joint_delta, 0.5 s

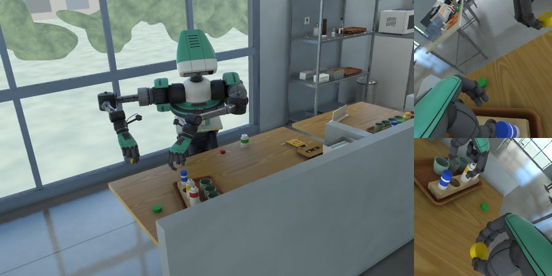R joints 115 86 -99 106 95 -56 -6, 534 -369 146, 0 -1 -100, 90 43 0, 22, tips 15 27 124, 23 64 126, 7 63 125, -10 43 56, -22 41 51. L joints 103 -3 -85 52 83 -57 4, 635 -161 140, 0 1 -100, -63 78 1, 38, tips 15 -20 124, 24 -73 125, 6 -73 125, -10 -40 66, -22 -39 60. Torso joints 162. Base. Camera 2165 -192 913, -92 10 -39, 13 99 -6

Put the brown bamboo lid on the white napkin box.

R500501500500500501500485t502515496i499492498m500495498r500500500l500500500 L500500500501500500501501t500500500i500500500m500500500r500500500l500500500 B488520589
